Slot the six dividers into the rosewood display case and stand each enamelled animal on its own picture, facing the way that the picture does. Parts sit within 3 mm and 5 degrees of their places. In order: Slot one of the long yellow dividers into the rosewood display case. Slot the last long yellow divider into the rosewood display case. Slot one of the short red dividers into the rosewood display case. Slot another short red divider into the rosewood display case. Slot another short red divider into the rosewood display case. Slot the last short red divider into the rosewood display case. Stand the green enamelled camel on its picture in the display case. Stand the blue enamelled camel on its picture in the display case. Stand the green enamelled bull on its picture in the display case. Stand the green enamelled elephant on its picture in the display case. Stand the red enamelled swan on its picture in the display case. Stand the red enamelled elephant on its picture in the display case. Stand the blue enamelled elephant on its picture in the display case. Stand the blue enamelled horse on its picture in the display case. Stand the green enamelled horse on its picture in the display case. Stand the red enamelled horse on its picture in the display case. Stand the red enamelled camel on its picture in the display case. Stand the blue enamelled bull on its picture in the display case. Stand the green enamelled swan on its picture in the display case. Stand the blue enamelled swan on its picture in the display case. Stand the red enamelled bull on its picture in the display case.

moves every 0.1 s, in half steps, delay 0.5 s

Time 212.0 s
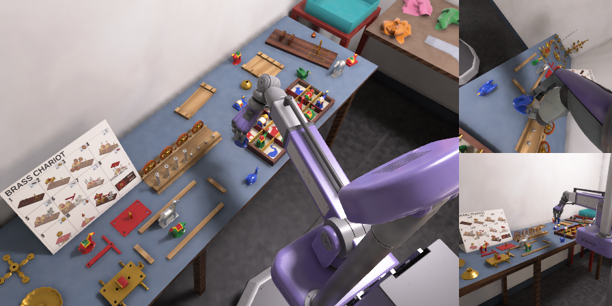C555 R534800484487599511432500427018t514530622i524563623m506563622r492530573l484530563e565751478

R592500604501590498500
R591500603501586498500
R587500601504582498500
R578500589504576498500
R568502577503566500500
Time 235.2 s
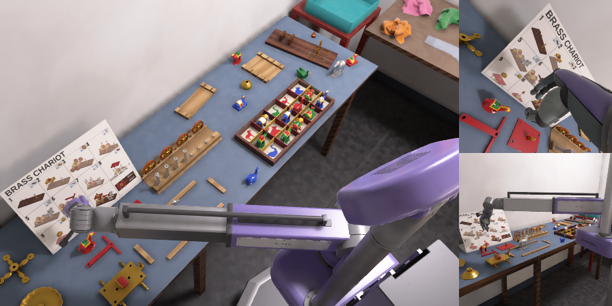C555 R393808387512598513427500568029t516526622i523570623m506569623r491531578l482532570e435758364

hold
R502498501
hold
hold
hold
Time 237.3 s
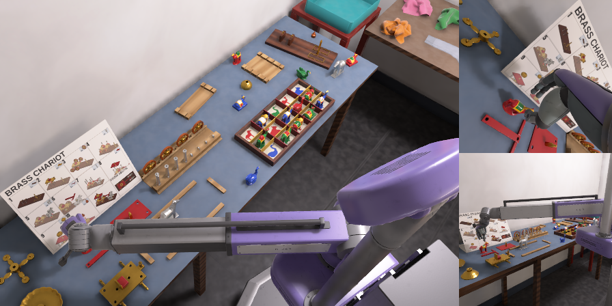C555 R391826383511598513423500564036t515522622i523573623m506573623r491531578l482532570e435773362

R503502500
hold
hold
R501502498500498500500t500502500m500498500
R501504498500496500500t500506500i500497500m500494500
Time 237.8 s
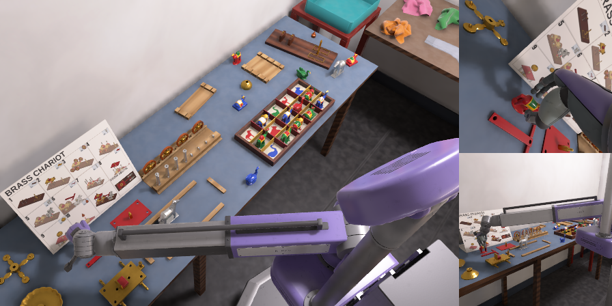C555 R391837383511598513423500564036t515522622i523573623m506573623r491531578l482532570e435782362

R501504498
Rt500505500m500494500
Rt500504500i500497500m500494500
Rt500504500m500494500
Rt500501500i500497500m500499499
Rt500499500i500497500m500500499
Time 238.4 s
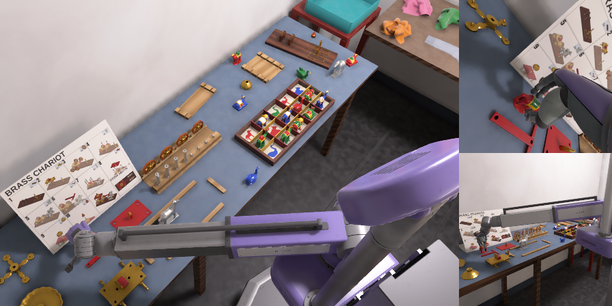C555 R391838383511598513422500562030t515525622i523571623m506569623r491531578l482532570e435783362

hold
Ri500497500
Ri500497500
Ri500496500
Rt501506499i500499500m500498500
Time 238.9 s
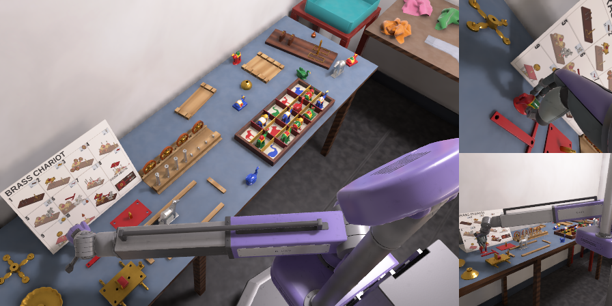C555 R391838383511598513422500562022t515529622i523567623m506564624r491531578l482532570e435783362

Rt501513496i499497499m500495498r500499496l501500498
Rt502520493i499494498m500492497l501499496
Ri499492498r500499496
Ri499490497m499491496r500499496l501499496
Ri499490498r500499496l501500496
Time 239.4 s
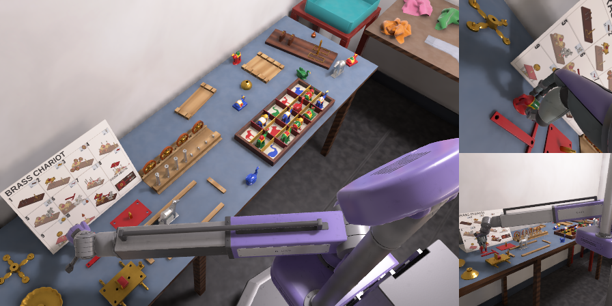C555 R391838383511598513422500562022t515527622i524564623m506564623r491531578l482532570e435783362

Rm499491497r500499496l501500496
Rr500499496l501500496
Rr500499496l501500496
Rr500499496
Rr500500496l501499502
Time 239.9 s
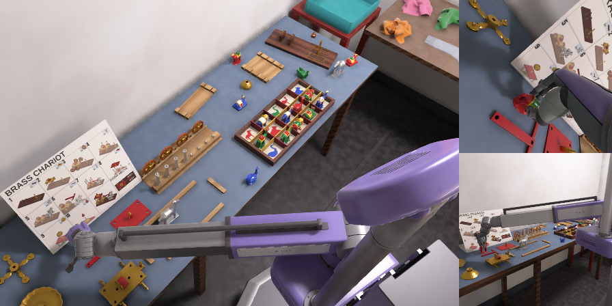C555 R391838383511598513422500562018t515531621i524564623m506563622r492530574l483531565e435783362

Rl501499502
Rr500500498
Rl501500503
hold
hold
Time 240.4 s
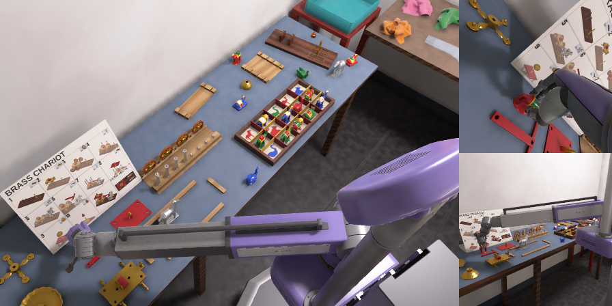C555 R391838383511598513422500562018t515530621i524564623m506563623r492528569l484530560e435783362

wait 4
R503482500
R503466500
R500446500
R502432501
R502414501
R505404504
R516388512
R534382528
R564406554
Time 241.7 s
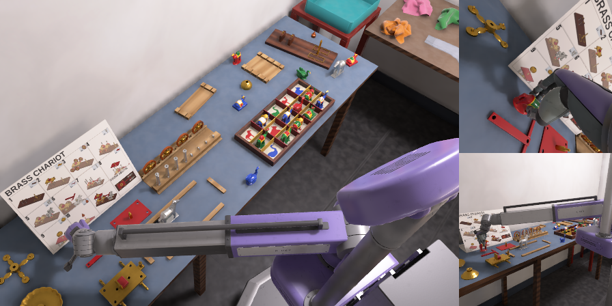C555 R391831383511599513422500562018t515530621i524564623m506563623r492528569l484530560e435775362

R590444580
R603478593
R610490597
R611498596501500498500
R609500595
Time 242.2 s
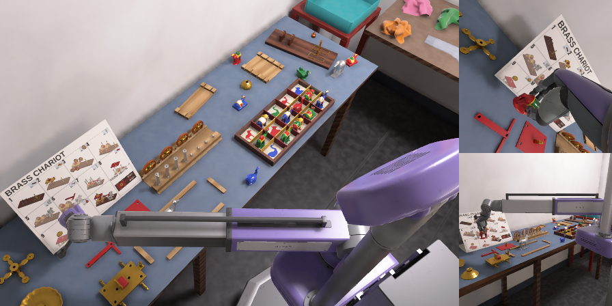C555 R395805387511599513422500562018t515530621i524564623m506563623r492528569l484530560e442753367

R610500597
R611498596
R613496597
R609498595
R608498596
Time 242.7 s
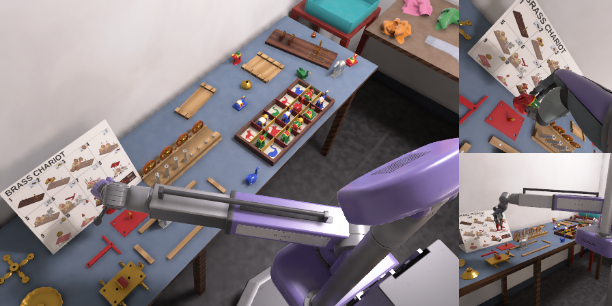C555 R421800410511599513422500562018t515530621i524564623m506563623r492528569l484530560e468751387

R610498597
R611498596
R613498597
R609498595501502498500
R609498595
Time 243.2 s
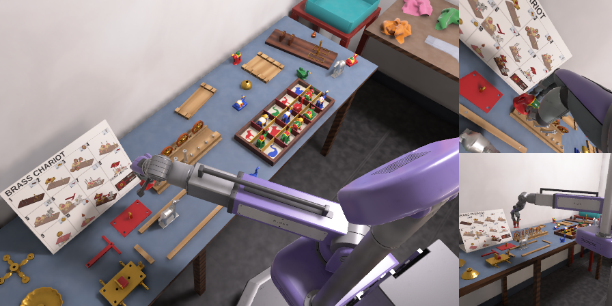C555 R449800434511598513422500562018t515530621i524564623m506563623r492528569l484530560e494751407

R611498596
R611496596
R611498596500500497500
R609498595
R608498596
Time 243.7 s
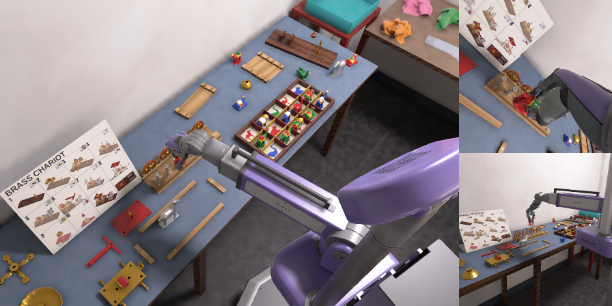C555 R476800459511598513422500563018t515530621i524564623m506563623r492528569l484530560e518751425

R611498596
R609498595
R609498595
R608498593
R598500583
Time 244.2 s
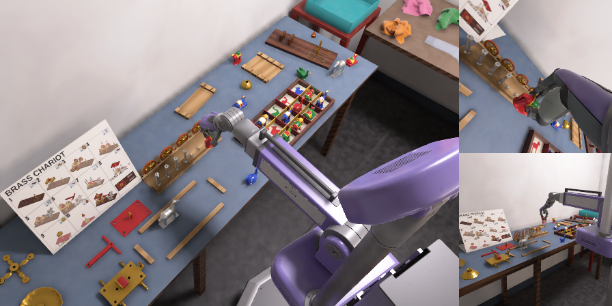C555 R504800483512598513422501562018t515530621i524564623m506563623r492528569l484530560e540751445

R574512564
R551528545
R526540522
R510544507
R501544498
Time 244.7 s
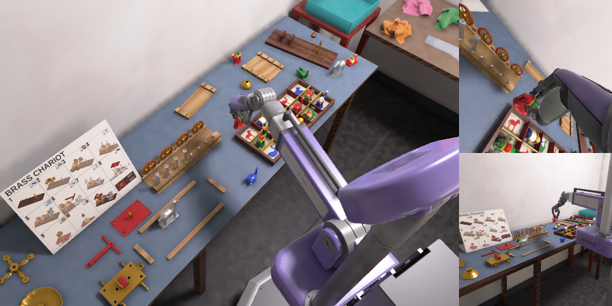C555 R531800507512598513422501562018t515530621i524564623m506563623r492528569l484530560e561751465

R501540498
R501528498
R501514498
hold
hold
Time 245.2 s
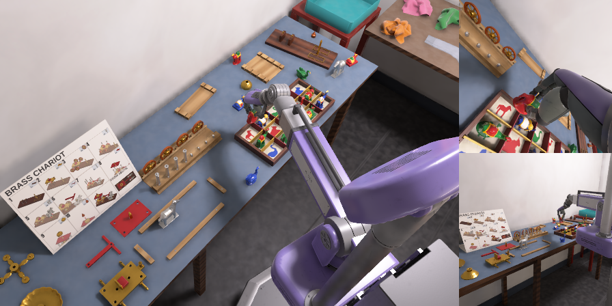C555 R540809515512598513422502563018t515530621i524564623m506563623r492528569l484530560e566759471

hold
hold
hold
R500498497
hold
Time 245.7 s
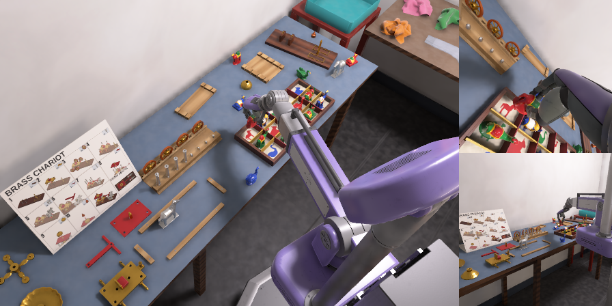C555 R540814515513598513422502563018t515530621i524564623m506563623r492528569l484530560e566762470

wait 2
R501510498
R501526498503500500500
R500550500
R500566500503498500500
R501572498
R503566500
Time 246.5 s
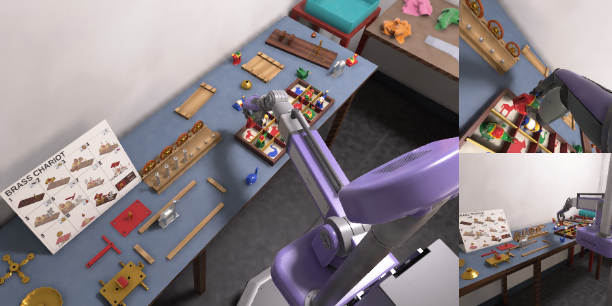C555 R540815515513598513422502563018t515530621i524564623m506563623r492528569l484530560e566763470

R503550500
R501534498
R501518498
R501508498
hold
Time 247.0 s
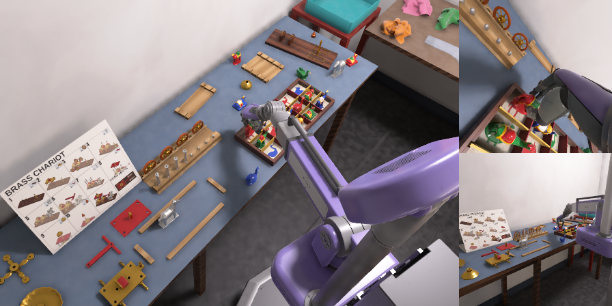C555 R540831515513598515422501562018t515530621i524564623m506563623r492528569l484530560e566776470

hold
Rt501509497i499495499m500496498r500500499l500500501
Rt500499500i500499500m501500500r500500501l500500501
Ri500501500m500501500r500500499l501500500
Rr500500499l501500500
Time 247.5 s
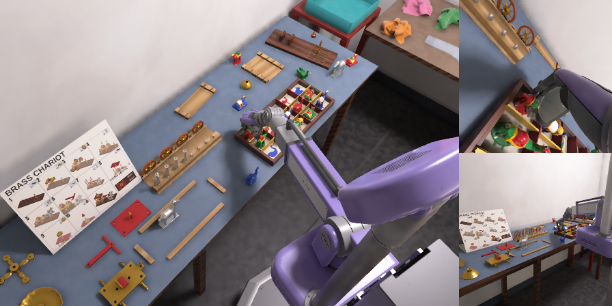C555 R540836515513598515422501562018t515530621i524564623m506563623r492528569l484530560e566780470

Rt500500499i500501500m499501500r500500499
Rt500499500i500501500m500501500
Rt500497500i500503500m500504500
Rm500503500
Rt500499500m500503500r499501502l500500503
Ri500501500r499501503l499502506
Rr499501503
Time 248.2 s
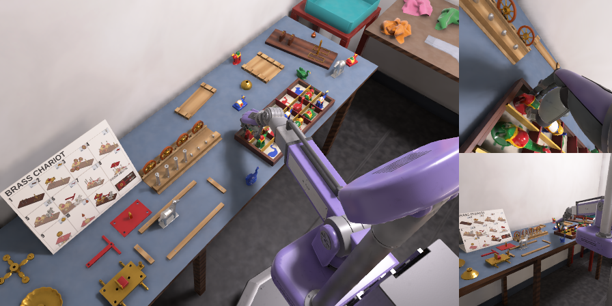C555 R540836515513598515422501562023t515528621i524566623m506565623r492528569l484530560e566780470

R501490498m500501500r500501503l499501505
R501476498r500501503l500500504
R503456500r500501503l500500504
R503440500r500501503
R498420499l500501502
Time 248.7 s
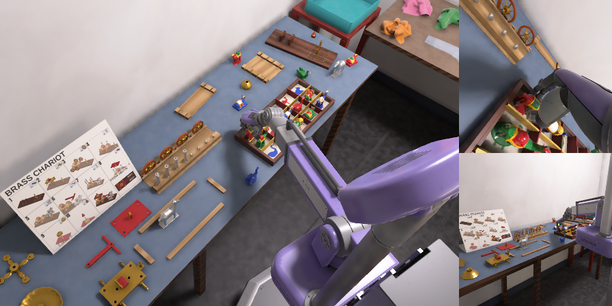C555 R540836515513598515422501562028t515526622i524569623m506569623r492529573l483531564e566780470

R492406497
R462414487l500501501
R416442473503500500500t500499500l500501501
R378472460504498498500l500501501
R361494456504498498500
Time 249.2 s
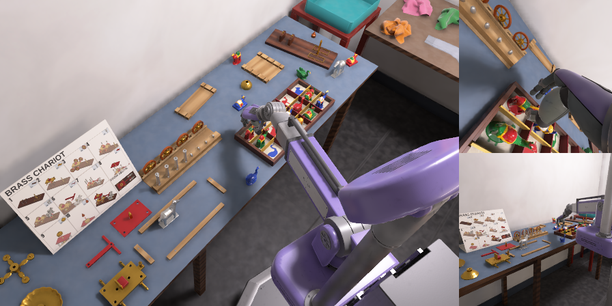C555 R540824515513598515422501562028t515526622i524569623m506570623r492531578l482531569e566771469

R360504455l500500501
R360508455503498500500
R360508455504498498500
R360508455
R370508457503498500500
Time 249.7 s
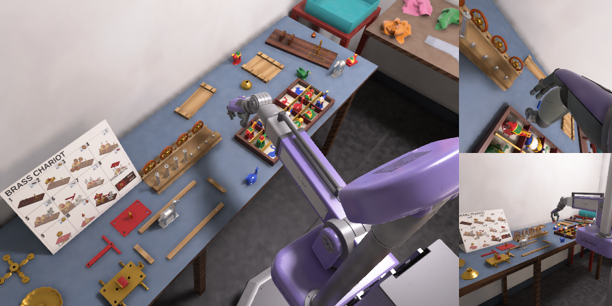C555 R518812508514598517421501562029t515525622i524569623m506570623r492531578l482532570e548760463

R382506461
R406504469503498500500
R428504477
R455502484
R479500492
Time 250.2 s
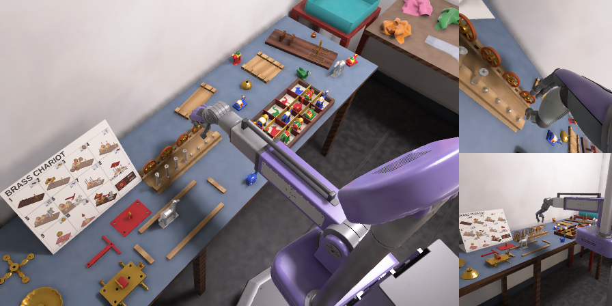C555 R483814497516597520421501561029t515525622i524569623m506570623r492531578l482532571e516763455

hold
hold
hold
hold
hold
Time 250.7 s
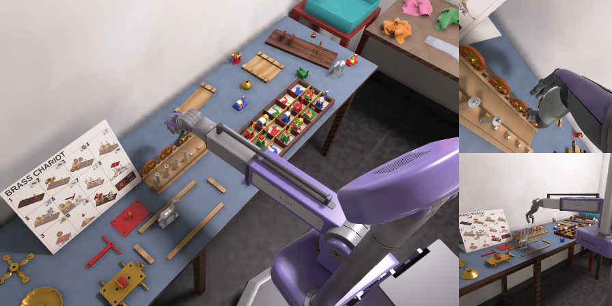C555 R466815492517596521420501560029t515525622i524569623m506570623r492531578l482532571e501764451

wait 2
B501499500
B502496500
B504490500
B507485500
B510480500
R502498501 B512475500
B513470500
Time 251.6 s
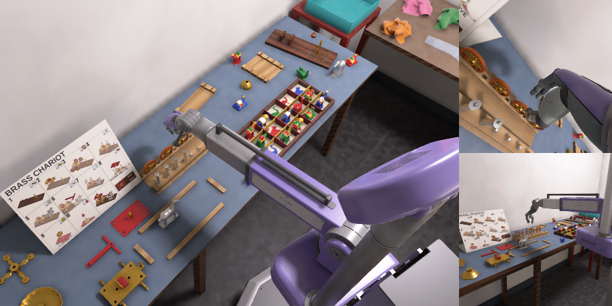C555 R466815492516596521420500560029t515525622i524569623m506570623r492531578l482532571e502764452

B516466500
B518462499
B520457499
B521453500
B523450500
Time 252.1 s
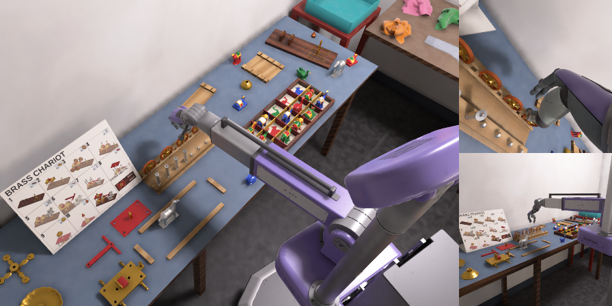C555 R471815501516596521420500560029t515525622i524569623m506570623r492531578l482532571e508764463

B525447500
B527443500
B528440500
B528438499
B529437499
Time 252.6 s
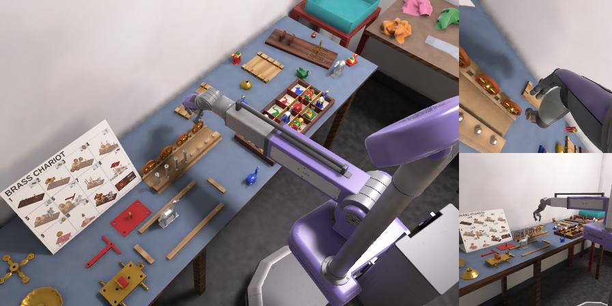C555 R485815522516596521420500560029t515525622i524569623m506570623r492531578l482532571e522764484

B530435500
B532432500
B532431499
B532432499
B532432500
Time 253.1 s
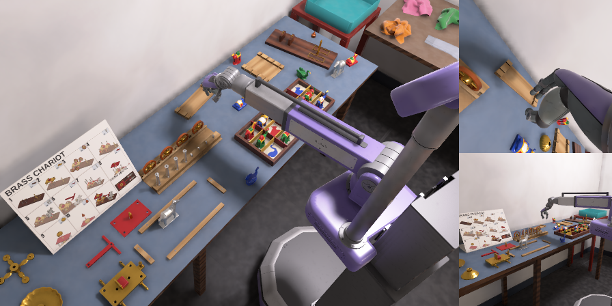C555 R503815552516596521420500560029t515525622i524569623m506570623r492531578l482532571e541764514

B532431500
B531431499
B531433499
B531434500
B530436500
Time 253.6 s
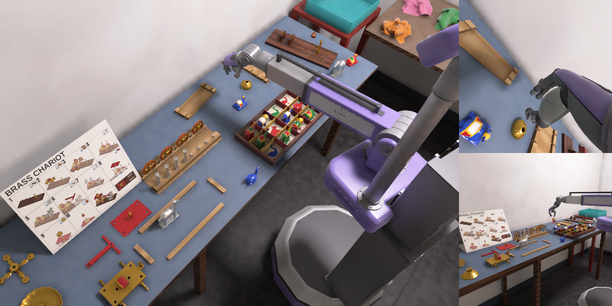C555 R524815586516596521420500560029t515525622i524569623m506570623r492531578l482532571e562764549

B528438500
B527441500
B527443500
B525446499
B523450499
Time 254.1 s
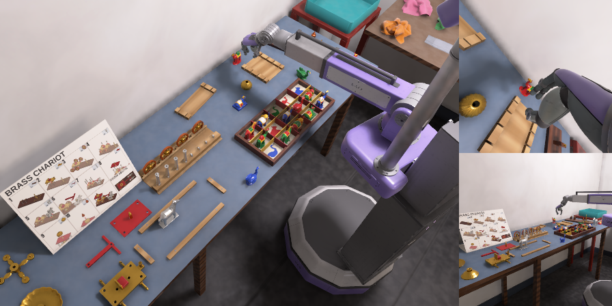C555 R546815620516596521420500560029t515525622i524569623m506570623r492531578l482532571e583764582

B522454500
B520458500
B518462500
B515467500
B513471500
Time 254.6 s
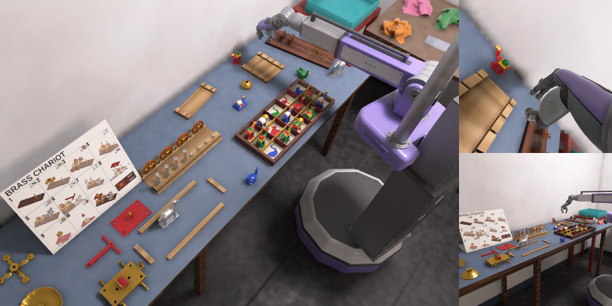C555 R564815648516596521420501561029t515525622i524569623m506570623r492531578l482532571e601764610

B511476500
B509480500
B507486500
B504491499
hold
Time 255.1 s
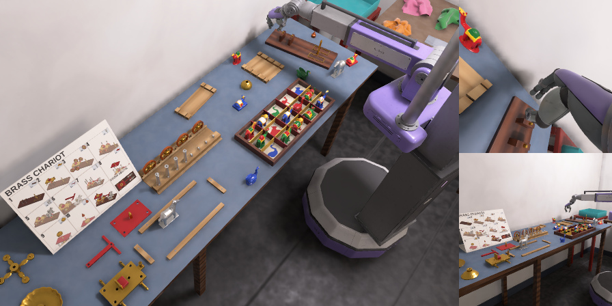C555 R576815667516596521420500561029t515525622i524569623m506570623r492531578l482532571e612764628

hold
hold
hold
hold
R503482500t500499500i500502500m500502500
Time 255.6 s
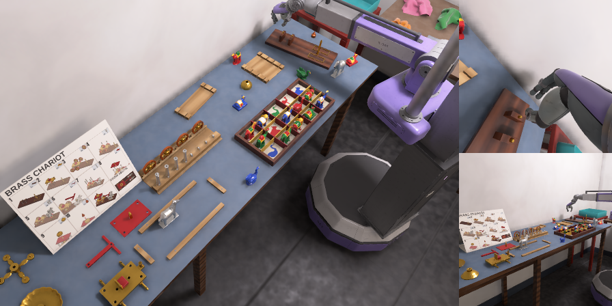C555 R581815675516596521421500561029t515525622i524569623m506570623r492531578l482532571e616764634

R498466496t500497500i500504500m500504500
R472460477
R440464454
R409476431503498500500
R393490419504498498500
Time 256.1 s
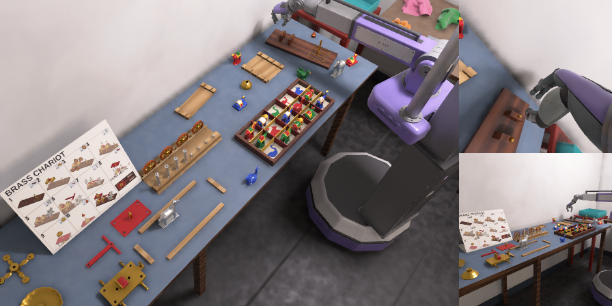C555 R581815675516596521421501561029t515525622i524569623m506570623r492531578l482532571e616763634

R385496414
R386498412503498500500
R391498405
R399498401503498500500
R411504415
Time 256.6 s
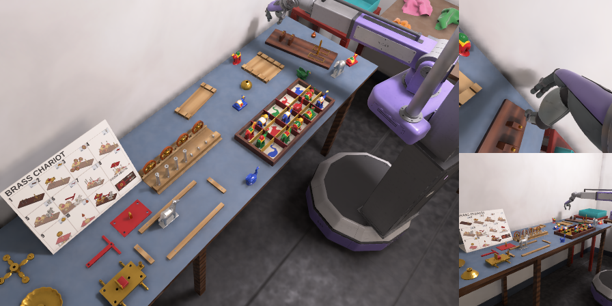C555 R567808665517596522420500560036t515522622i524573623m506574623r492531578l482532571e601758624

R423514436500498500500
R448528470500498500500
R469536495
R488528506
R496514505
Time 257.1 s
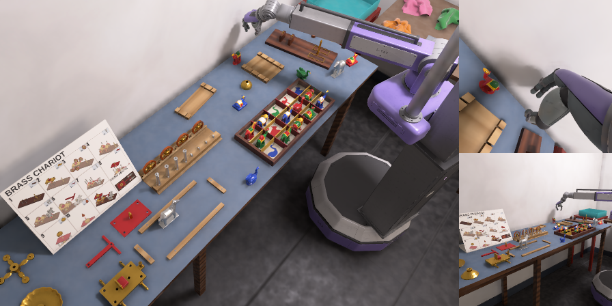C555 R539808641518595525420500559036t515522622i524573623m506574623r492531578l482532571e576758604

hold
hold
hold
R502508501500502500500
R502520501500504500500
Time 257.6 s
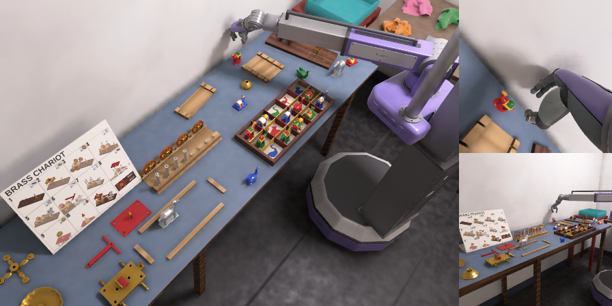C555 R528815636518595525419500559036t515522622i524573623m506574623r492531578l482532571e568764602

R499544502500504500500
R500562500500504500500
R502570501
R503568500
R503556500
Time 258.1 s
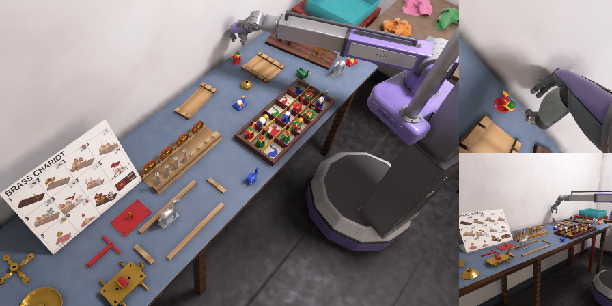C555 R528817637518595525420500560036t515522622i524573623m506574623r492531578l482532571e567766602

R503540500
R503524500
hold
R503500500
hold
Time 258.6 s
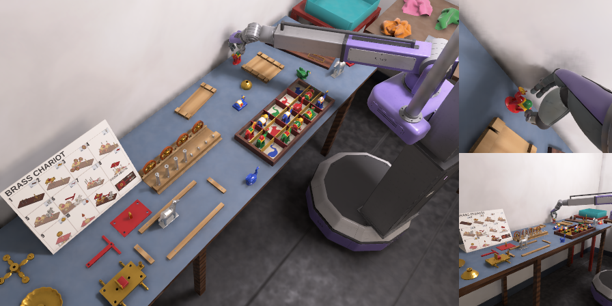C555 R528833637519595524421500561036t515522622i524573623m506574623r492531578l482532571e566778602

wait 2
R503500500t500503500i500495500m500497500
R503502500t500505500i500494500m500495500
R504502501500502500500i500494500
Rt500504501i500494500m500495500
R503498500t500503500i500494499m500495500
Rt500504500i500494499m500495500
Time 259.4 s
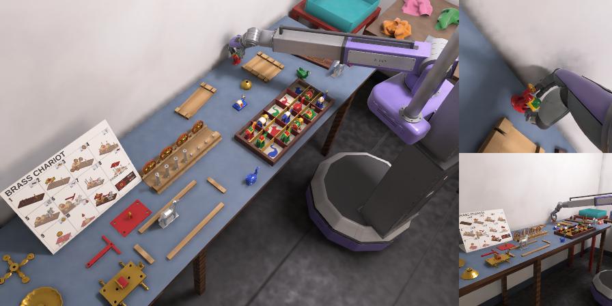C555 R528837637519595524421500561036t515522622i524573623m506573623r492531578l482532571e566784602

Rt500505500i500495499m500495500
Rt501500500i500502500m500495500
Rt501504499i499501500m500499499
Rt501511496i499497499m500496498r500499497l501500498
Rt501518494i499492499m500493497r500499496l501499496
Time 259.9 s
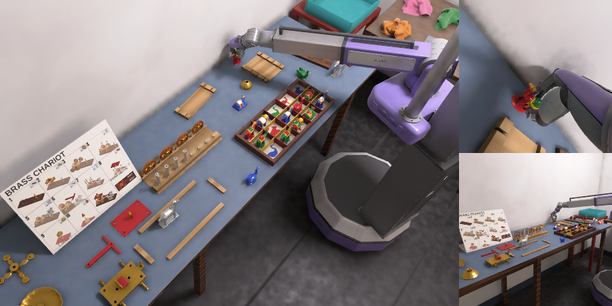C555 R528838637519595524421500562022t515528622i524564623m506566623r492531578l482532571e566784602

Rt501518493i499491498m500491496r500499496l502499496
Rt501517494i498491498m500490496r500499496l502499496
Ri498491498r500499496l502500496
Rm499490496r500499496l501499496
Rl501499500
